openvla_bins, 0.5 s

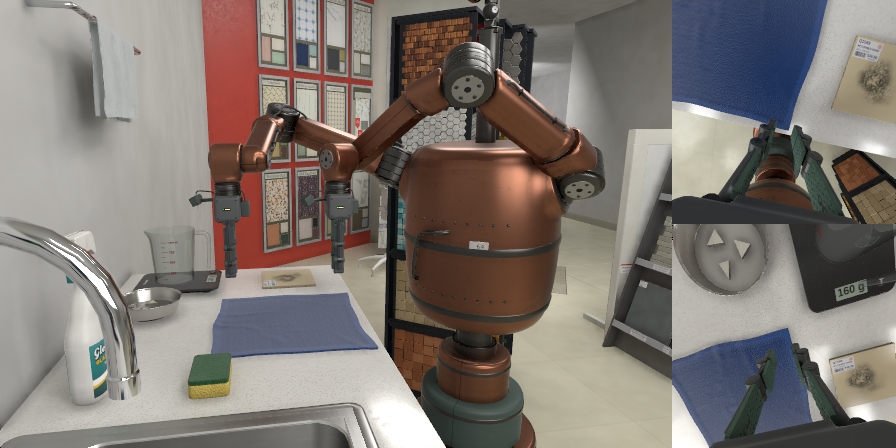R -261 107 1149, 0 98 19, -15 -19 97, 28. L 4 100 1186, 0 98 19, -14 -19 97, 28. Camera 421, 0 -98 -19

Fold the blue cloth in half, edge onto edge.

128 171 135 128 128 128 52 128 171 135 128 128 128 52
